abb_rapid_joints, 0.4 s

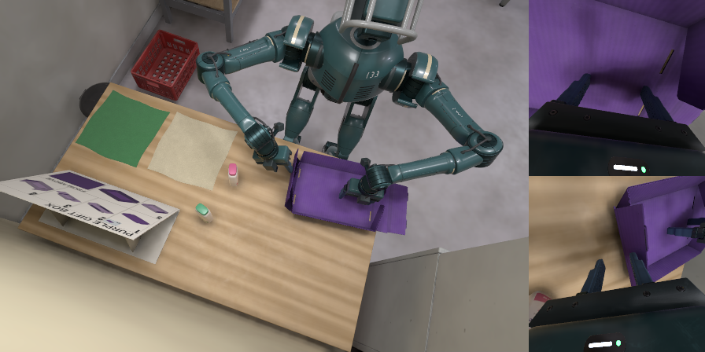R joints 98 45 -89 98 -65 77 -134, 463 -115 908, -5 44 -89, -9 89 45, 44. L joints 110 39 -112 104 -78 77 -113, 452 162 835, 1 0 -100, -11 99 0, 89. Torso joints 250. Base. Camera 867 -98 1883, -34 -6 -94, -32 94 5
T_ROB_R: MoveAbsJ [98.2,45.1,-88.7,97.8,-64.8,77.0,-133.9], vmax, fine, tool0;
T_ROB_R: g_MoveTo 44.3;
T_ROB_L: MoveAbsJ [109.7,38.6,-112.2,103.9,-77.7,77.3,-112.6], vmax, fine, tool0;
T_ROB_L: g_MoveTo 89.4;
Set_torso [250.0];
Set_base [0.0,0.0,0.0];

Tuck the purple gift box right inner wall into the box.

T_ROB_R: MoveAbsJ [97.9,45.8,-88.7,97.1,-64.7,77.6,-135.2], vmax, fine, tool0;
T_ROB_R: g_MoveTo 44.4;
T_ROB_L: MoveAbsJ [108.4,35.8,-113.3,102.7,-78.3,76.3,-111.3], vmax, fine, tool0;
T_ROB_L: g_MoveTo 90.9;
Set_base [0.1,0.0,0.0];
